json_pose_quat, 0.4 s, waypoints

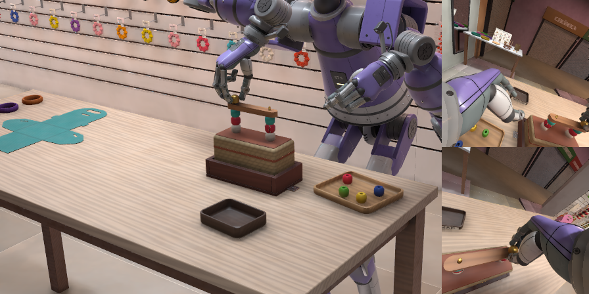R 540 8 205, 0 0 -100, 79 -62 0, 17, tips 15 31 125, 24 62 126, 7 64 126, -10 40 66. L 513 260 225, 30 -76 -57, -93 -37 0, 22, tips 15 -21 125, 15 -73 125, 6 -44 74, -10 -40 66. Base. Camera 1855 1078 736, -71 -61 -36, -63 77 -5
{"right": {"position": [0.540, 0.008, 0.205], "rotation": [0.001, -0.899, -0.437, -0.002], "gripper": 0.017, "thumb": [0.015, 0.031, 0.125], "index": [0.024, 0.062, 0.126], "middle": [0.007, 0.064, 0.126], "ring": [-0.010, 0.040, 0.066]}, "left": {"position": [0.513, 0.260, 0.225], "rotation": [0.260, 0.735, -0.497, 0.382], "gripper": 0.022, "thumb": [0.015, -0.021, 0.125], "index": [0.015, -0.073, 0.125], "middle": [0.006, -0.044, 0.074], "ring": [-0.010, -0.040, 0.066]}, "base": [0.000, 0.000, 0.000]}

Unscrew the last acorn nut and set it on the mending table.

{"right": {"position": [0.539, 0.008, 0.205], "rotation": [0.003, -0.764, -0.645, 0.003], "gripper": 0.000, "thumb": [0.017, 0.047, 0.119], "index": [0.023, 0.054, 0.123], "middle": [0.005, 0.055, 0.123], "ring": [-0.010, 0.040, 0.063]}, "left": {"position": [0.513, 0.259, 0.226], "rotation": [0.258, 0.734, -0.498, 0.383], "middle": [0.006, -0.043, 0.073]}}
